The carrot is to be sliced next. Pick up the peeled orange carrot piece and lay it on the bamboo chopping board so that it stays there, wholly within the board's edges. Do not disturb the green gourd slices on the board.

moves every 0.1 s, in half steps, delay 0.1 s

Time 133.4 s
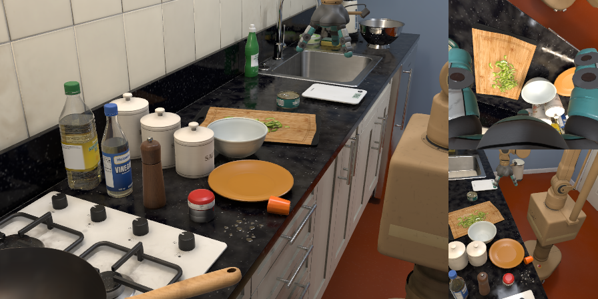C525 R576584605500600500454500411133t500420620i570540620m430540620e654496539

hold
R498502492t500504500i497498500m503498500
R493508480t500507500i494496500m506496500
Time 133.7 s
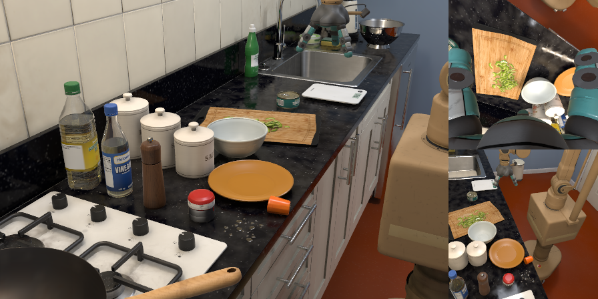C525 R576584605500600500454500411133t500420620i569540620m431540620e654496539

R483516458500502500500t500510500i491495500m509495500
R473524434t500511499i491495499m509495499
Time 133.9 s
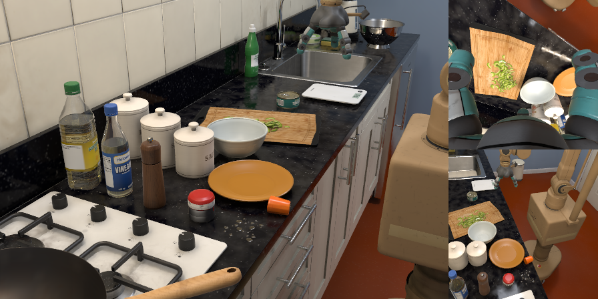C525 R575585603500600500454500411129t500425620i565537620m435537620e654496539

R465530416500502500500t500511499i491495499m509495499
R461536407500504500500t500511499i491495499m509495499
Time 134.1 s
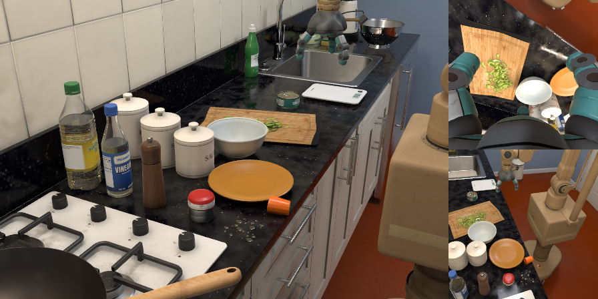C525 R572588595500600500453501412116t500431620i559534620m441534620e655496539

R460538404t500511500i491495500m509495500
R460538401497504501500t500511500i490494500m510494500
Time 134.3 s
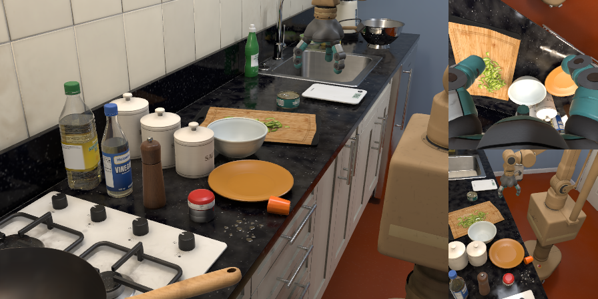C525 R568592585501600501452501413105t500438619i554531619m446531619e655496539

R460538401497504501500t500512500i489494500m511494500
R458538400t500503500i497498500m503498500
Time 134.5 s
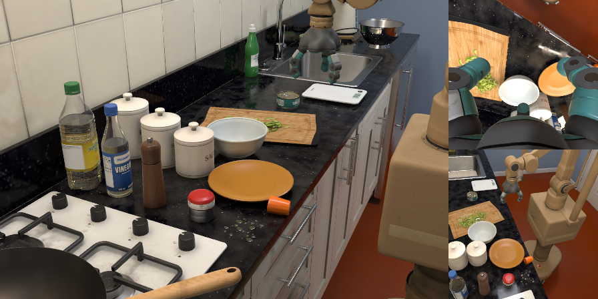C525 R564596575500600501450501413092t500444619i549528620m451528620e653496540

R458536400499502502500t500510499i488493498m512493498
R458536400499504502500t500502500i499499500m501499500
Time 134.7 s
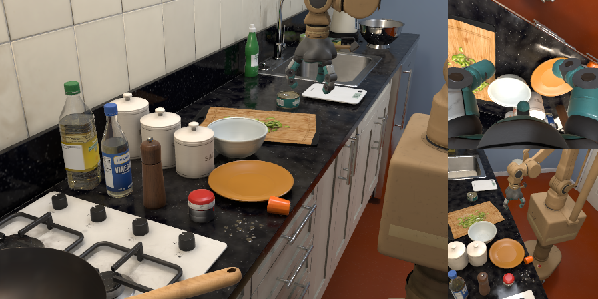C525 R560600565501600501450501414084t500448619i546526620m454526620e650496541

R460538401497504501500t500503500i497498500m503498500
R460538401497504501500t500507499i492495499m508495499
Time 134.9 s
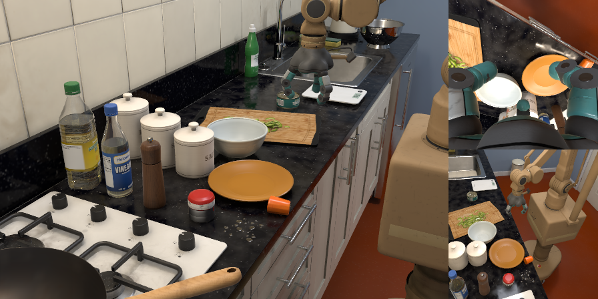C525 R555604555500600501448501414076t500452619i542524619m458524619e646496542

R460538401t500501500i499500500m501500500
R460538401498504499500
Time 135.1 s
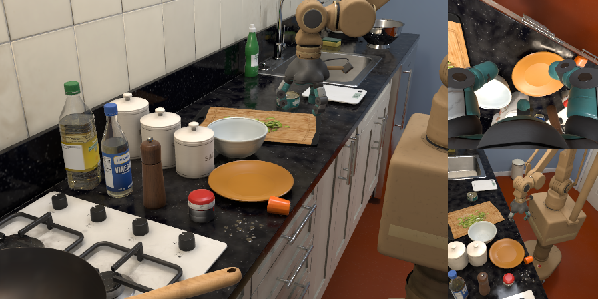C525 R551608545500600501447501415071t500454619i539523619m461523619e640496542

R459540403498504499500t500497501
R459542403
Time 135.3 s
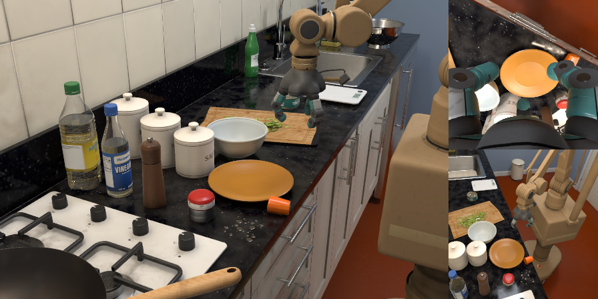C525 R548612534500600501446501416072t500453619i540523619m460523619e633497540

R459546403497502501500
R459550406497504501500
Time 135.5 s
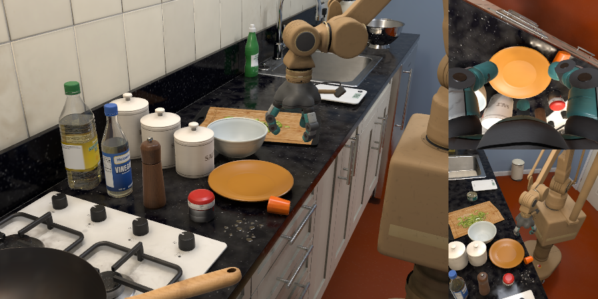C525 R543616524500600501445501416074t500452620i541524619m459524619e626499538

R462556409499504502500
R463560415499504502500
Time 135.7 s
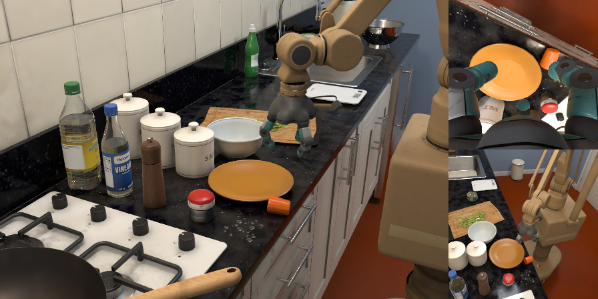C525 R539622515500600500444501417075t500452620i541524619m459524619e618502534

R470560428
R477554443498502499500
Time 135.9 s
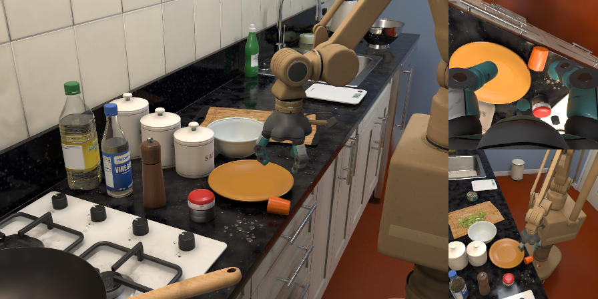C525 R535630505500600501443500418075t500452620i541524619m459524619e608508527

R485544462498502499500
R491532476
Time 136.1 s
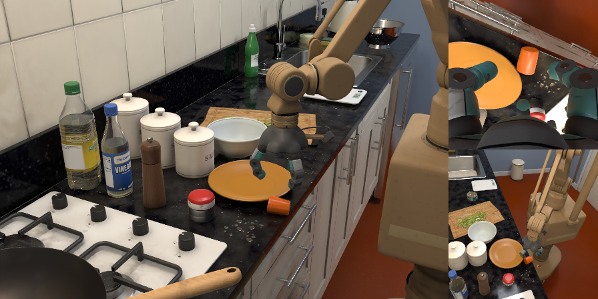C525 R533635500500600500442500418075t500452620i541524619m459524619e603511524

R497518489
hold
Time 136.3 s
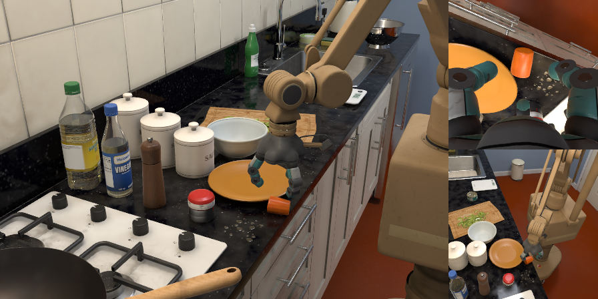C525 R533637499500600500442500419075t500452620i541524619m459524619e602512524

R500500500
hold
hold
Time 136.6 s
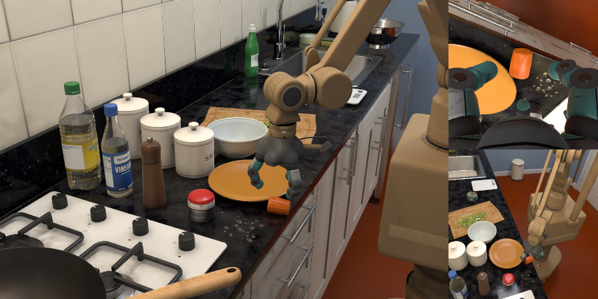C525 R533637499500600500442500419075t500452620i541524619m459524619e601513523

R500508500
R501520498
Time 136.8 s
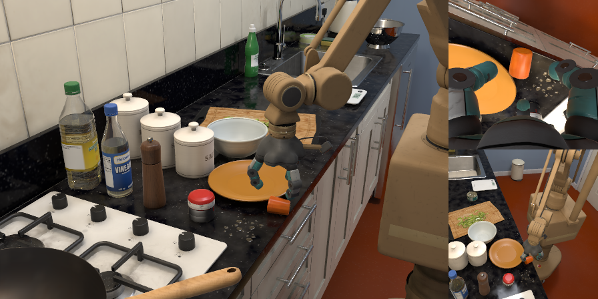C525 R533637499500600500442500419075t500452620i541524619m459524619e601513523

R501538498
R501550498
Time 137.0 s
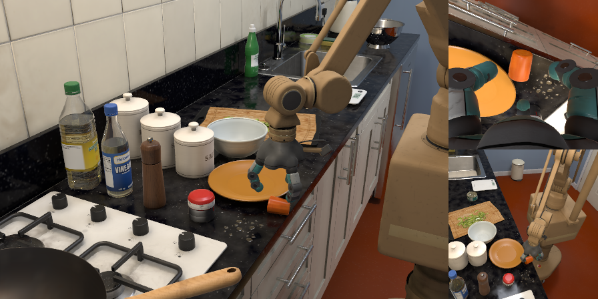C525 R533640498500600500442500419075t500452620i541524619m459524619e599514523

R500552500
R500542500
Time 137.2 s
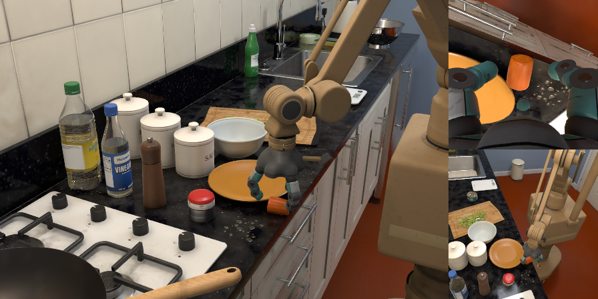C525 R533647498500600500442500418075t500452620i541524619m459524619e594519521

R500530500
R500520500
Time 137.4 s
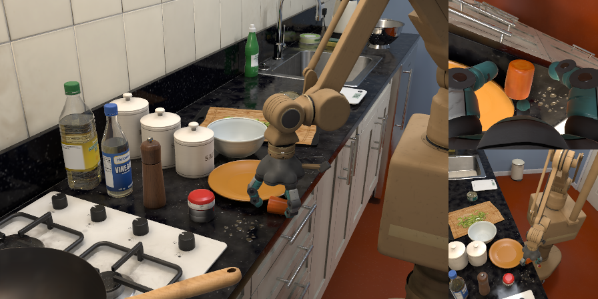C525 R533650498500600500442500419075t500452620i541524619m459524619e593520520

R500510500
hold
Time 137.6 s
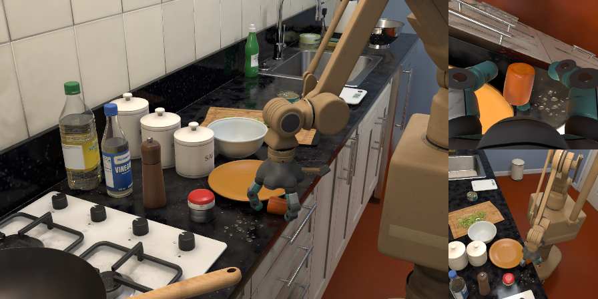C525 R533652498500600500442500418075t500452620i541524619m459524619e591522520

R502500501
Rt500504500i497498500m503498500
Rt500505500i496498500m504498500
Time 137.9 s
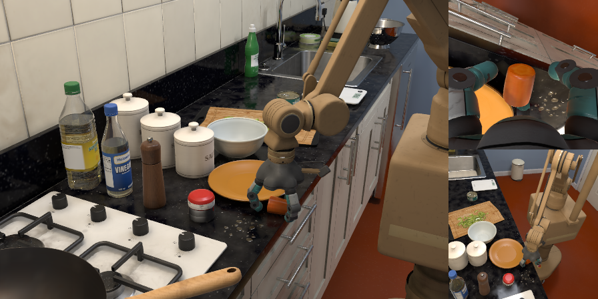C525 R533652498500600500442500419075t500452620i541524619m459524619e591522520

Rt500505500
Rt500505500i496498501m504498501
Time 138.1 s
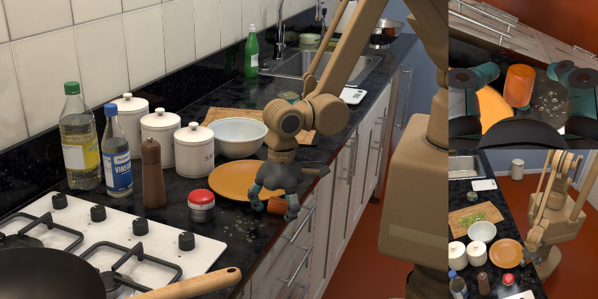C525 R533652498500600500442500419068t500456620i538522619m462522619e591522520

Rt500505500i496498500m504498500
Rt500505500i496498500m504498500
